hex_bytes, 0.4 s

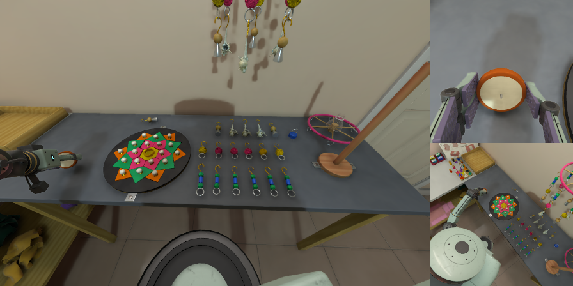R -531 401 320, -27 72 64, 92 1 38, 59. Base. Head -13 45. Camera 461, 0 70 71, 100 0 0

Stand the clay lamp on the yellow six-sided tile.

86CBDB6E976A49F9A2962800800800800800
